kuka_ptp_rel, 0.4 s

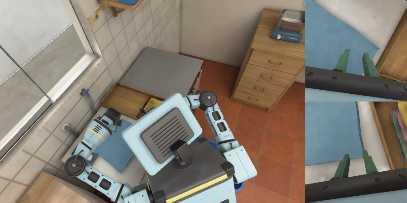R joints 137 10 -93 99 -86 67 57, 474 96 939, 17 34 -93, 57 -80 -18, 33. L joints 145 47 -102 103 90 -89 -69, 563 269 961, 24 13 -96, 81 -57 13, 34. Torso joints 325. Base. Camera -86 140 2023, 56 -13 -82, -35 -93 -10

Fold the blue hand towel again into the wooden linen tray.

R: PTP_REL {A1 -0.66, A2 -0.12, A3 -0.46, A4 0.24, A5 -0.73, A6 -0.58, A7 -0.16}
L: PTP_REL {A1 -2.55, A2 -9.37, A3 -1.29, A4 -10.43, A5 0.58, A6 -3.24, A7 -9.53}
